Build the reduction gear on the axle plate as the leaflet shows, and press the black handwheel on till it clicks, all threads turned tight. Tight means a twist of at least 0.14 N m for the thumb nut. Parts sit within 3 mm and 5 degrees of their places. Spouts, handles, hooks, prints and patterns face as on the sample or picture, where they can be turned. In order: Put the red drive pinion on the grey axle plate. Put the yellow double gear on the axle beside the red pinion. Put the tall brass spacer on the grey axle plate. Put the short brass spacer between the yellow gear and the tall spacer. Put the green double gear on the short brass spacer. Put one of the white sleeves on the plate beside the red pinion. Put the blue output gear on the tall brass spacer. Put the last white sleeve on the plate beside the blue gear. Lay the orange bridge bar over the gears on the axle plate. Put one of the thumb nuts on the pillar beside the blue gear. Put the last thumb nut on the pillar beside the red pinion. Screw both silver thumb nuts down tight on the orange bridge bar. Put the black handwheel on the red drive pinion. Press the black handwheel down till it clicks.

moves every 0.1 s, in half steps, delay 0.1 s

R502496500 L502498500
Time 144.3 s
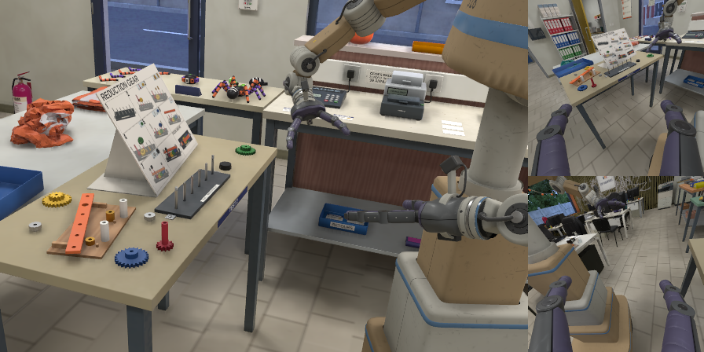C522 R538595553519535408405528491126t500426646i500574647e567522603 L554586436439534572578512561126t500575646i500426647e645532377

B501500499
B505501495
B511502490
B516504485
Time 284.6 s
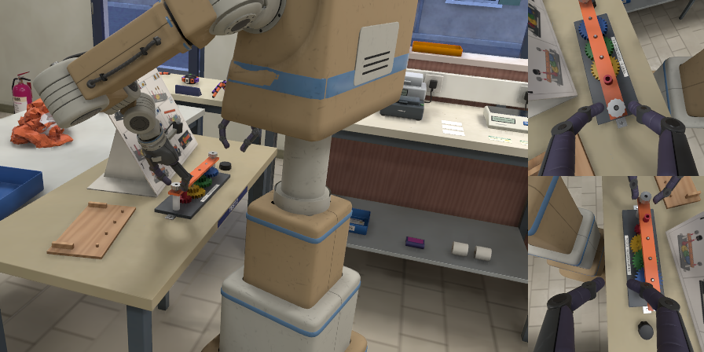C522 R484612575487592462406500534033t500475646i500524646e542541627 L452624532525587541585501447035t500526646i500475646e425549449

R441526554537482491500e397456462 L502494502482532512500
R448520550535482493500e410464456 L502494502482530514500
R461516542535482493500e422466454 L504496501485530515500
R473514531533484494500e434476453 L504496501485530515500
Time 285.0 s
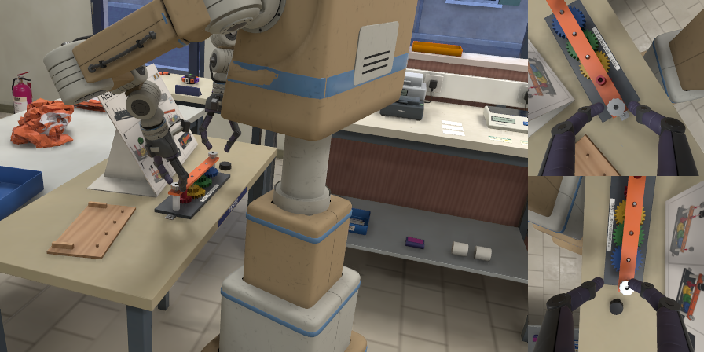C522 R473617586496598483403500523035t500474646i500525646e521531620 L452623532525593526572501430035t500526646i500475646e424544463

R487518517524490498500e457492463 L504496499485532517500
R497524505512496500500e481510477 L504496499487530517500
R502518500 L505496503489530518500e511466559
R504508497 L504496501489532518500
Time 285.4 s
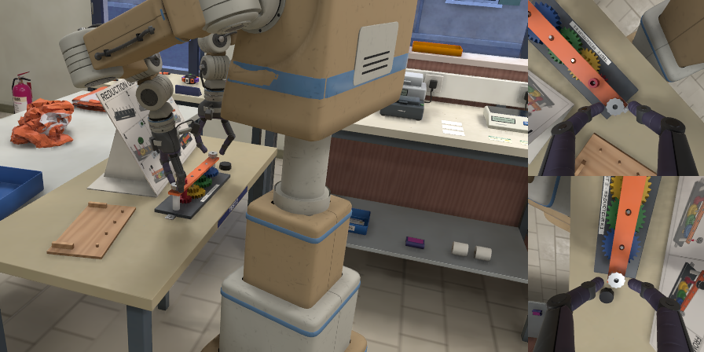C522 R469622591500600500401500515035t500474646i500525646e512529614 L453623532516598510552500415035t500526646i500475646e426539475

L502496502490532520500e517464558
L504496501492530520500e519464556
L502496500493522516500
L502496500496516511500e514480532
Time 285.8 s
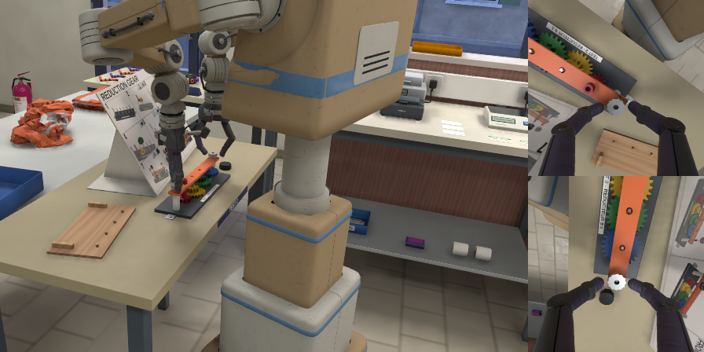C522 R469623591500600500401500515035t500474646i500525646e512530613 L453623532504600502532500405035t500526646i500475646e429532487

hold
L502496498500504502500
hold
R502496498 L502498498500500500500
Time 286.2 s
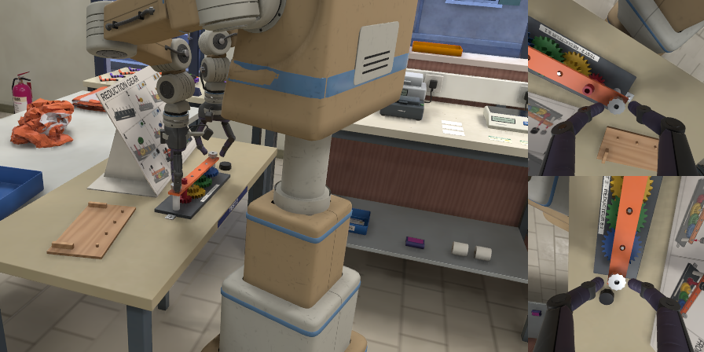C522 R469623591500600500401500515035t500474646i500525646e512530613 L453623532500600500526500403035t500526646i500475646e431529490

hold
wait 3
L503498495
R501496496
hold
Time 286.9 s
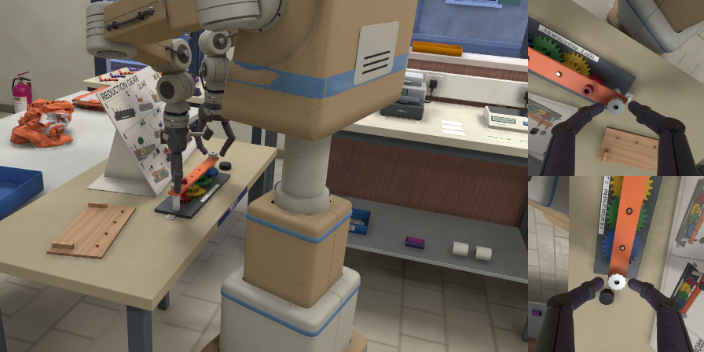C522 R469623591500600500401500515035t500474646i500525646e512529613 L453623532500600500526500404035t500526646i500475646e431529490

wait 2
R500498498
R499498496500494500500 L502498498500494500500
R501498496500456500500 L502498498500466500500
R502496498500414500500 L500498498500434500500
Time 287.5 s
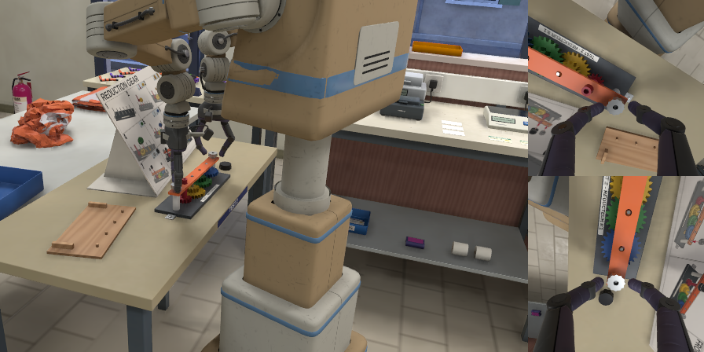C522 R469623591500600500401500513035t500474646i500525646e511530613 L453623532500600500528500404035t500526646i500475646e431530490

R502496498500396500500 L500498498500418502500
R502498498500388500500 L502498498500420502500
R502498498500388500500e487474494 L502498498500448500500
R502496498500390500500
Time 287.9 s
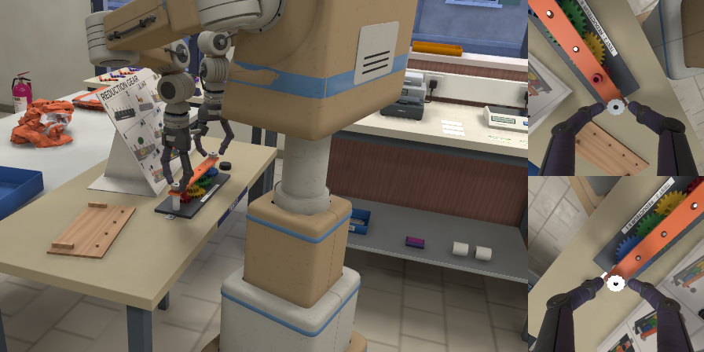C522 R469623591500600500415500447035t500474646i500525646e510526613 L453623532500600500572500431035t500526646i500475646e431534489

R502496498500390500500
R502498498500390500500
R502496500500388500500e486474490
R502496500500390500500
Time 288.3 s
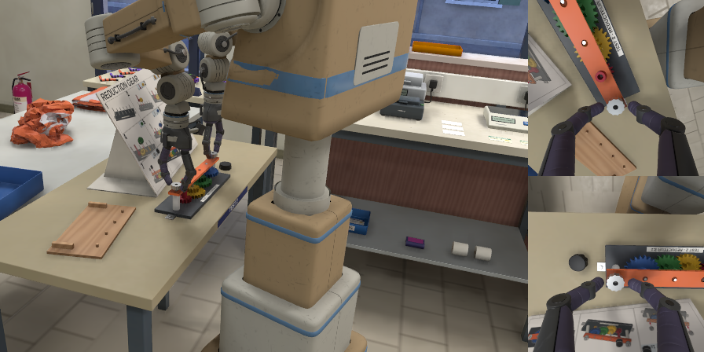C522 R469623591500600500480500402035t500474646i500525646e507521612 L453623532500600500578500437035t500526646i500475646e431534489

R502496500500390500500
R502498498500390500500
R502496498500390500500e492490491
R504496497500388500500e497498496
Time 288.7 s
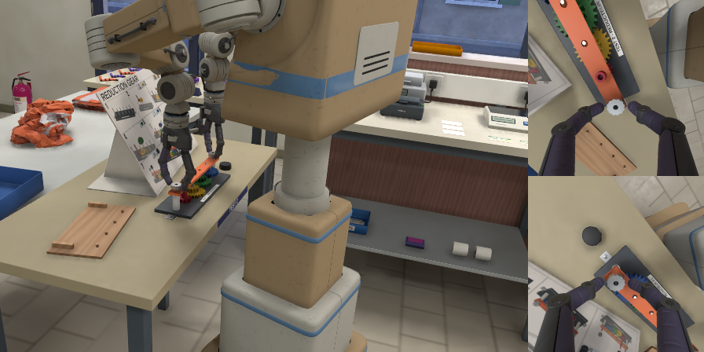C522 R469623591500600500557500418035t500474646i500525646e505516610 L453623532500600500578500437035t500526646i500475646e431534489

R502498498500390500500e500506498
R502498500500390500500e502504500
R502496500500390500500e500506500
R502496498500388500500
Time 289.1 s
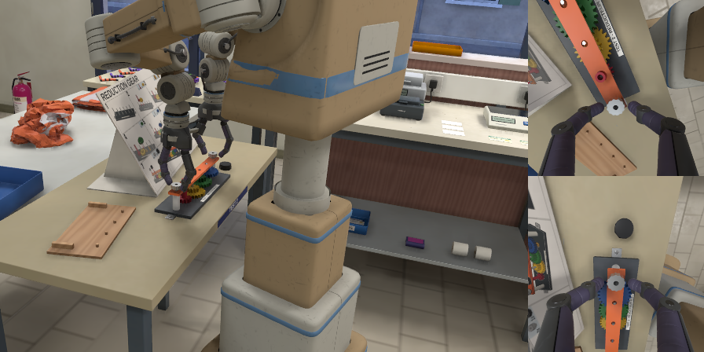C522 R469623591500600500599500484035t500474646i500525646e505516610 L453623532500600500578500437035t500526646i500475646e431534489

R502498498500390500500e500502498
R502496498500390500500
R504498499500390500500e500506500
R502498498500388500500e504504501
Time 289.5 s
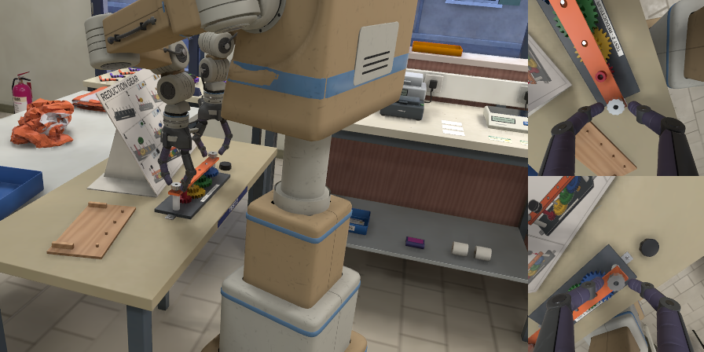C522 R469623591500600500580500560035t500474646i500525646e504515609 L453623532500600500578500437035t500526646i500475646e431534489

R502498500498388500500e498504498
R500496498498390500500e497498496
R502496498500390500500
R502496498500398502500
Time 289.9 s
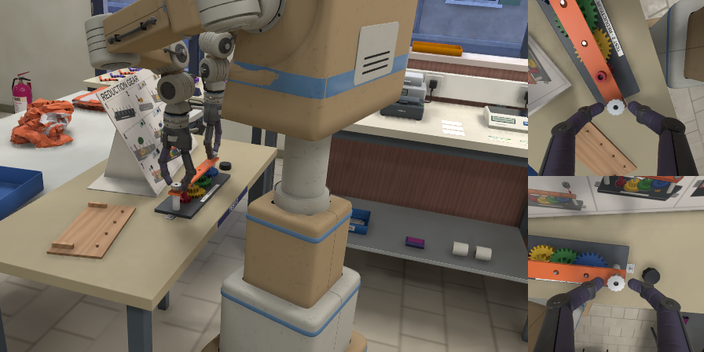C522 R469623591500600500520500598035t500474646i500525646e505515610 L453623532500600500578500437035t500526646i500475646e431534489

R502496498500436502500
R502498498500476500500
hold
Rt500505500i500495500 Lt500495500i500505500
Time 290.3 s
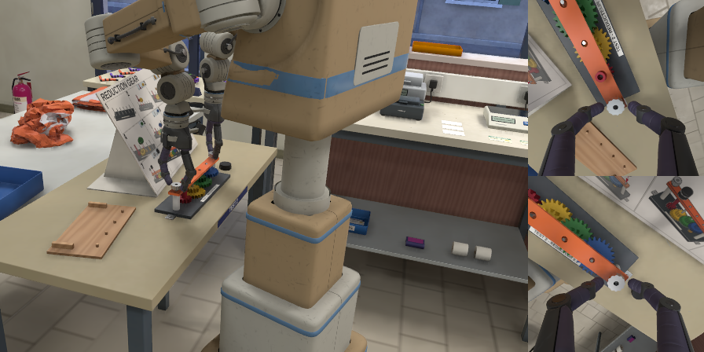C522 R469623591500600500462500593035t500474646i500525646e503513608 L453623532500600500578500437035t500526646i500475646e431534489

hold
Lt500495500
Rt500505500i500495500 Lt500495500i500505500
Ri500495500 Lt500495500i500505500
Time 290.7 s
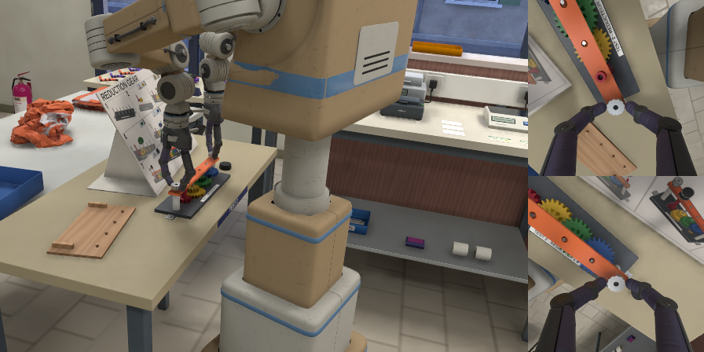C522 R469623591500600500463500593026t500479646i500521646e503513608 L453623532500600500578500437026t500521646i500479646e431534489

Rt500501500i500499500 Lt500499500i500501500
Rt500503499i500494498 Lt500497499i500506498
Rt500506497i500490496 Lt500494497i500510496
hold
Rt500507498i500489497 Lt500493498i500510497
Ri500490497
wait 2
R502496500500546500500 L502496498500546500500e500486508
R502496500500592500500 L502498498500592500500
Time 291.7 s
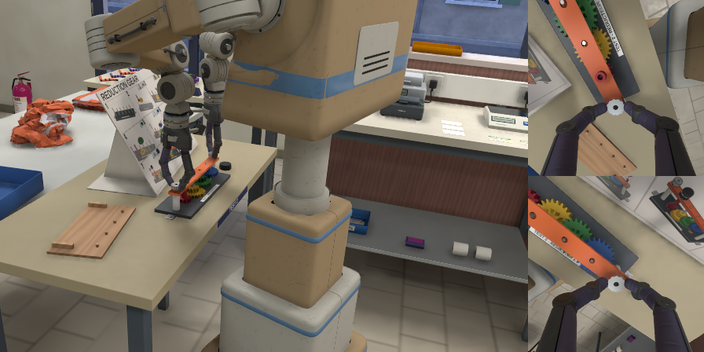C522 R469623591500600500466500594022t500481646i500520646e503513608 L453623532500600500576500435022t500519646i500480646e431534489

R504496499500614500500 L502498500500612500500
R504498497500614500500 L502496500500614500500e499470514
R504498497500616500500 L502496498500616500500
R502496498502616500500 L502498498500616500500
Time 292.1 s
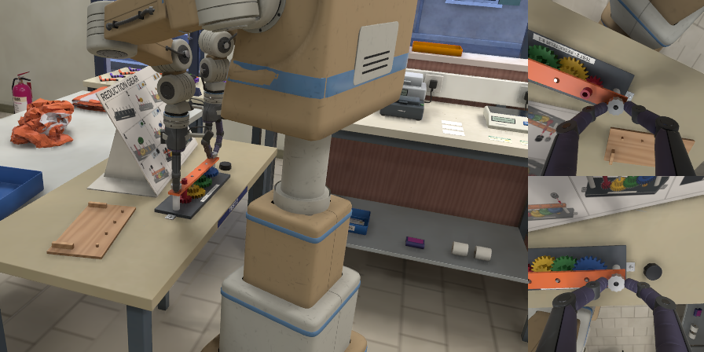C522 R469623591500600500544501590022t500481646i500520646e506518611 L453623532500600500506500400022t500519646i500481646e431529491

R502496498502616500500 L502498498500616500500
R504498497500614500500 L502496498500614500500e503470516
R504498497500614500500 L502498498500616500500
R502496498500612500500 L502498498500614500500
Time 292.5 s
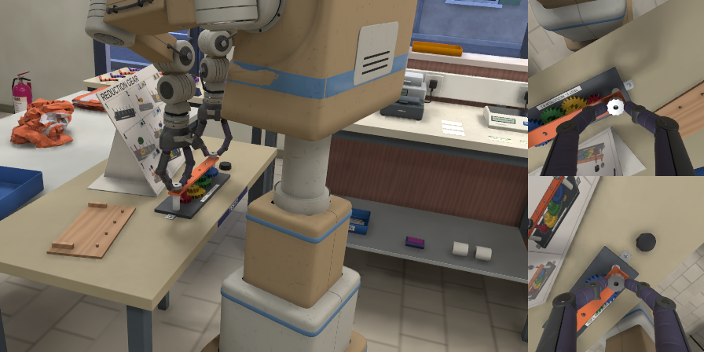C522 R469623591500600500596500527022t500481646i500520646e509523612 L453623532500600500429500429022t500519646i500481646e431523494

R501496496500614500500 L502496498500614500500
R501498496500614500500 L502496498500614500500
R501498496500614500500 L502498498500612500500e506488509
R501496496500616500500 L502498498500614500500e503498504
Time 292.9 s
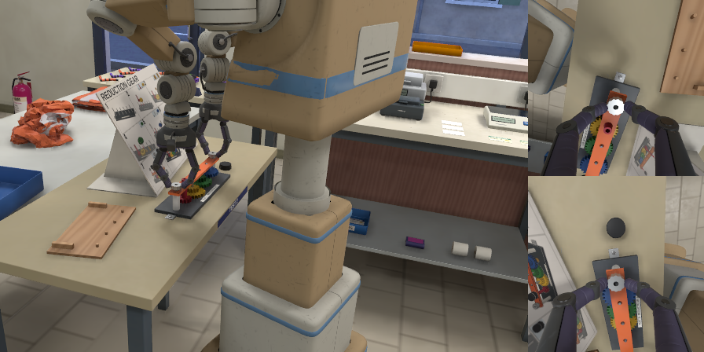C522 R469623591500600500584500446022t500480646i500519646e511529613 L453623532500600500400500506022t500519646i500481646e432518496

R502496498500612500500e497506494 L501498496500614500500e498504500
R502498498500614500500e493496495 L501498496500616500500e498506500
R499496496500614500500 L501498496500614500500e500500500
R499496496500612500500e495500495 L502498498500612500500e502500502
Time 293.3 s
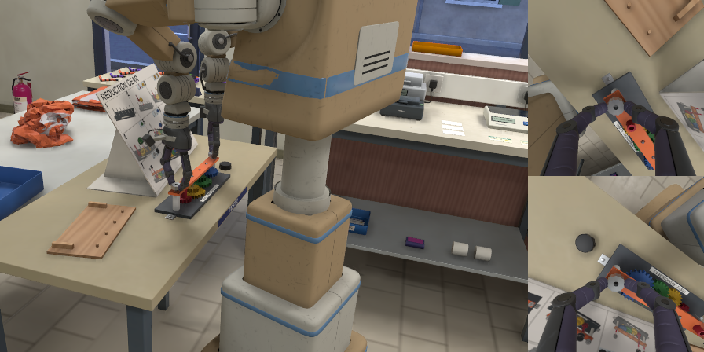C522 R469623591500600500517500401022t500480646i500519646e512530613 L453623532500600500437500578022t500519646i500481646e432518497

R502498498500614500500e495498495 L502496498500616500500e498502500
R502496498500616500500e495498495 L501498496500616500500e498504502
R502496498500616500500e495500497 L499498496500614500500e500502500
R500496498500614500500e497502496 L500498498500614500500e500500502
